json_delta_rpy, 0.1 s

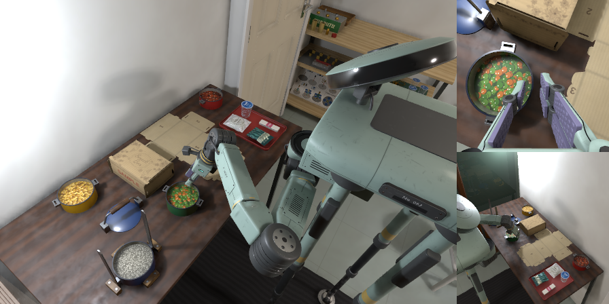R 556 174 80, 39 14 -91, 35 -94 0, 24. Base. Camera 130 686 925, 34 -60 -72, -83 -55 8

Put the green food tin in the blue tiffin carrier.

{"arm": {"position": {"x": 2.4, "y": 1.0, "z": -5.6}}}
